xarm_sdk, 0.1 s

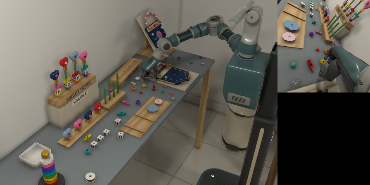R 581 -92 53, 0 0 -100, 56 83 0, 11, tips 17 29 106, 18 65 107, 6 43 74, -10 40 66, -22 39 59. Base. Camera -147 1460 1155, 37 -73 -57, -89 -46 0
arm.set_servo_cartesian([580.9, -92.2, 52.6, -179.9, -0.2, 145.9])
arm.set_gripper_position(93)
arm.move_thumb(16.9, 28.7, 106.0)
arm.move_index(17.6, 65.1, 107.3)
arm.move_middle(6.4, 43.4, 73.9)
arm.move_ring(-9.8, 40.2, 65.5)
arm.move_little(-21.7, 39.2, 59.0)
base.move(0.0, 0.0, 0.0)

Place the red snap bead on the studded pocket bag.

arm.set_servo_cartesian([588.5, -47.7, 49.7, -180.1, -0.1, 145.8])
arm.set_gripper_position(94)
arm.move_thumb(16.9, 29.1, 105.4)
arm.move_index(17.6, 64.5, 106.8)
arm.move_middle(6.4, 43.5, 74.0)
arm.move_ring(-9.8, 40.3, 65.2)
arm.move_little(-21.5, 39.3, 59.1)
